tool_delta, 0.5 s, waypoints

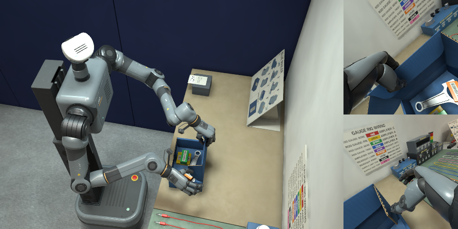R 77 1420 789, 74 59 32, 41 -2 -91, 74, tips 16 1 124, 28 91 125, 6 91 125, -17 91 121. L 139 1402 980, 6 100 -3, -95 6 30, 6, tips 16 -29 123, 24 -52 125, 6 -51 124, -13 -48 121. Base. Camera 2406, -2 77 64, 100 2 0

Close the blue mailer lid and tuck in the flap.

R497516496500500500502t501497500i500500500m500499500r500500500 L500503492500500500507t500504500i500496500m500496501r500496500 B500500500
